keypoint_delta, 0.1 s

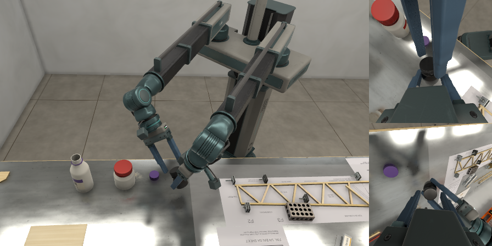R 6 662 524, 49 76 -43, 83 -56 -5, 52. L 30 706 503, -25 94 22, 66 0 75, 43. Camera 772, 4 67 74, 100 -6 0

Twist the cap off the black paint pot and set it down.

R506503495494504503497508504 L500500500494500493507500508
